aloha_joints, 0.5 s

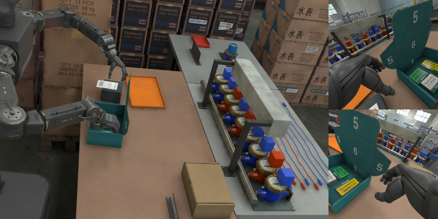R joints 58 69 -65 108 80 -44 29, 525 -232 1021, -5 38 -92, 97 24 5, 30, tips 12 18 104, 17 61 105, 3 61 105, -10 61 103, -24 63 92. L joints 74 64 -84 107 80 -38 37, 537 188 1028, -6 -42 -90, -97 25 -5, 56, tips 13 -4 106, 18 -72 105, 3 -73 105, -10 -74 102, -23 -66 92. Torso joints 792. Base. Camera 526 -1578 2053, 14 82 -55, 98 -5 18
[1.295, 1.122, -1.461, 1.874, 1.399, -0.669, 0.650, 0.70, 0.013, -0.004, 0.106, 0.018, -0.072, 0.105, 0.003, -0.073, 0.105, -0.010, -0.074, 0.102, -0.023, -0.066, 0.092, 1.016, 1.202, -1.142, 1.893, 1.402, -0.759, 0.509, 0.37, 0.012, 0.018, 0.104, 0.017, 0.061, 0.105, 0.003, 0.061, 0.105, -0.010, 0.061, 0.103, -0.024, 0.063, 0.092, 0.792, 0.000, 0.000, 0.000]

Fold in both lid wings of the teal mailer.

[1.285, 0.995, -1.358, 1.624, 1.644, -0.601, 0.745, 0.46, 0.013, -0.010, 0.105, 0.018, -0.062, 0.105, 0.003, -0.062, 0.105, -0.010, -0.062, 0.102, -0.023, -0.062, 0.092, 1.054, 1.011, -1.009, 1.506, 1.822, -0.829, 0.358, 0.37, 0.013, 0.018, 0.104, 0.017, 0.061, 0.106, 0.004, 0.061, 0.105, -0.010, 0.061, 0.102, -0.023, 0.063, 0.092, 0.793, 0.000, 0.000, 0.000]
